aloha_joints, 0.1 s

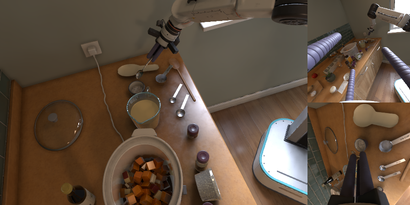R joints 131 29 -79 94 109 -55 -34, 307 -899 190, 36 -46 -81, -93 -14 -34, 12. L joints 143 47 37 93 55 -83 99, 584 105 504, -12 -99 -7, -99 13 -11, 116. Torso joints 822. Camera 911 -486 923, -45 -33 -83, -48 87 -9
[2.490, 0.824, 0.653, 1.622, 0.966, -1.441, 1.729, 1.00, 2.291, 0.512, -1.378, 1.648, 1.900, -0.962, -0.597, 0.10, 0.822]

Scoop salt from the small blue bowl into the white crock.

[2.490, 0.825, 0.653, 1.623, 0.966, -1.442, 1.729, 1.00, 2.183, 0.534, -1.332, 1.571, 1.862, -0.896, -0.578, 0.00, 0.822]
